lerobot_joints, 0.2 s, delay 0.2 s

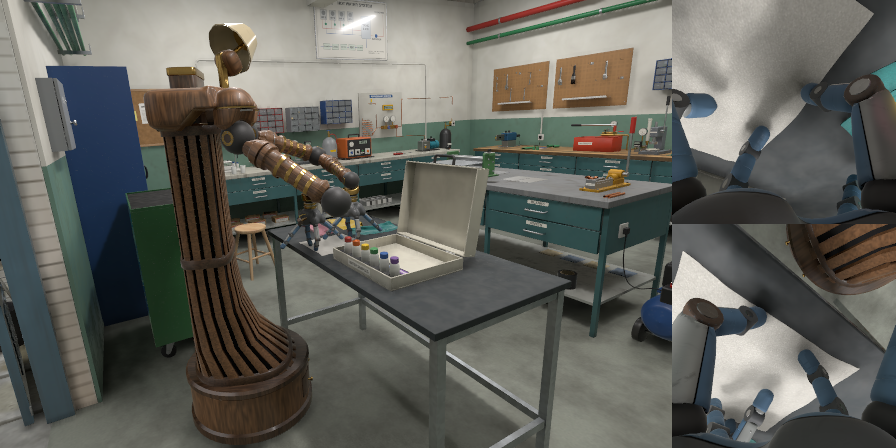R joints 35 60 -115 132 52 -93 0, 357 -18 18, 0 0 -100, -21 98 0, 60, tips 0 -40 179, 146 0 158, 0 39 178, -146 0 158. L joints 34 72 -108 109 67 -80 -2, 567 58 18, 0 0 -100, -15 99 0, 60, tips 0 39 179, 146 0 157, 0 -40 178, -146 0 157. Torso joints 363. Base. Camera 203 -1811 590, 14 96 -26, 99 -16 -5
{"right_j1.pos": 35.3, "right_j2.pos": 60.2, "right_j3.pos": -115.2, "right_j4.pos": 132.1, "right_j5.pos": 51.8, "right_j6.pos": -93.4, "right_j7.pos": 0.0, "right_grip.pos": 31, "right_thumb_x.pos": 0.0, "right_thumb_y.pos": -40.0, "right_thumb_z.pos": 178.8, "right_index_x.pos": 145.5, "right_index_y.pos": -0.1, "right_index_z.pos": 157.7, "right_middle_x.pos": -0.2, "right_middle_y.pos": 39.4, "right_middle_z.pos": 178.4, "right_ring_x.pos": -145.5, "right_ring_y.pos": 0.2, "right_ring_z.pos": 157.8, "left_j1.pos": 34.4, "left_j2.pos": 72.3, "left_j3.pos": -108.0, "left_j4.pos": 108.9, "left_j5.pos": 66.8, "left_j6.pos": -79.6, "left_j7.pos": -1.7, "left_grip.pos": 31, "left_thumb_x.pos": 0.0, "left_thumb_y.pos": 39.4, "left_thumb_z.pos": 178.8, "left_index_x.pos": 145.8, "left_index_y.pos": 0.4, "left_index_z.pos": 157.5, "left_middle_x.pos": -0.4, "left_middle_y.pos": -39.8, "left_middle_z.pos": 178.2, "left_ring_x.pos": -146.2, "left_ring_y.pos": 0.0, "left_ring_z.pos": 157.4, "t1.pos": 363.1, "forward.pos": 0.0, "left.pos": 0.0, "turn_left.pos": 0.0}

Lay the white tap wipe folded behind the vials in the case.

{"right_j1.pos": 35.3, "right_j2.pos": 60.1, "right_j3.pos": -115.3, "right_j4.pos": 131.8, "right_j5.pos": 51.7, "right_j6.pos": -93.4, "right_j7.pos": -0.1, "right_grip.pos": 27, "right_thumb_x.pos": 0.0, "right_thumb_y.pos": -34.9, "right_thumb_z.pos": 178.8, "right_index_x.pos": 146.3, "right_index_y.pos": -0.1, "right_index_z.pos": 157.0, "right_middle_x.pos": -0.1, "right_middle_y.pos": 35.4, "right_middle_z.pos": 179.3, "right_ring_x.pos": -145.8, "right_ring_y.pos": 0.2, "right_ring_z.pos": 157.5, "left_j1.pos": 34.3, "left_j2.pos": 72.2, "left_j3.pos": -108.1, "left_j4.pos": 108.6, "left_j5.pos": 66.8, "left_j6.pos": -79.6, "left_j7.pos": -1.8, "left_grip.pos": 26, "left_thumb_x.pos": 0.0, "left_thumb_y.pos": 34.5, "left_thumb_z.pos": 178.8, "left_index_x.pos": 145.9, "left_index_y.pos": 0.4, "left_index_z.pos": 157.4, "left_middle_x.pos": -0.2, "left_middle_y.pos": -35.7, "left_middle_z.pos": 179.4, "left_ring_x.pos": -145.5, "left_ring_y.pos": -0.1, "left_ring_z.pos": 157.5, "t1.pos": 362.4, "forward.pos": 0.0, "left.pos": -0.1, "turn_left.pos": 0.0}
